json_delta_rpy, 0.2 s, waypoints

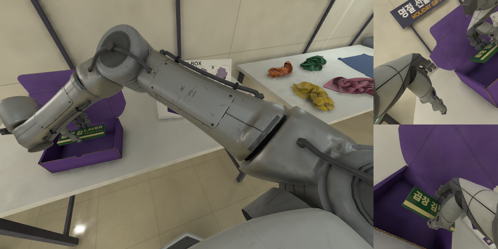R 683 173 924, -3 -15 -99, 97 -25 1, 53, tips 12 12 134, 25 80 135, 6 82 135, -11 83 131. L 685 418 970, 45 -22 -87, -78 37 -50, 104, tips 9 11 133, 25 -113 135, 6 -113 136, -12 -113 132. Base. Head -27 46. Camera 127 -32 1387, 61 -32 -72, -46 -89 1

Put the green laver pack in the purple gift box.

{"right": {"position": {"x": 5.3, "y": 8.8, "z": -41.5}, "rotation": {"roll": 0.3, "pitch": -0.7, "yaw": 0.2}, "grip": 0.37, "thumb": {"thumb_x": -2.0, "thumb_y": 13.9, "thumb_z": -1.9}, "index": {"index_x": -0.3, "index_y": -7.1, "index_z": -1.1}, "middle": {"middle_x": -0.2, "middle_y": -4.0, "middle_z": -1.2}, "ring": {"ring_x": 0.0, "ring_y": -1.8, "ring_z": -0.1}}, "left": {"position": {"x": 0.0, "y": -0.4, "z": 0.1}, "thumb": {"thumb_x": -0.2, "thumb_y": 0.3, "thumb_z": -0.1}, "index": {"index_x": -0.1, "index_y": 0.3, "index_z": 0.0}, "middle": {"middle_x": 0.5, "middle_y": -0.2, "middle_z": -0.4}, "ring": {"ring_x": 0.0, "ring_y": -0.1, "ring_z": 0.0}}, "head": {"pan": 0.1, "tilt": 0.0}}
